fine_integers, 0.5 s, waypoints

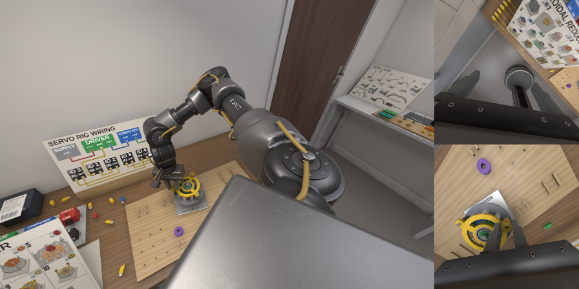R 465 -348 133, 0 0 -100, 88 48 0, 24. L 521 359 445, 0 0 -100, 0 -100 0, 110. Base. Head -60 42. Camera 92 -72 755, 37 -64 -67, -87 -50 0
46503,-34783,13344,-16007,-27002,35,2361,52118,35947,44477,31411,2,-6,11000,0,0,0,-10467,7319

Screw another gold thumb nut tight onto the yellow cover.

46539,-34795,13198,-27763,-14632,31,1361,52137,35921,44561,31408,10,-13,11000,-11,-1,-10,-10399,7322
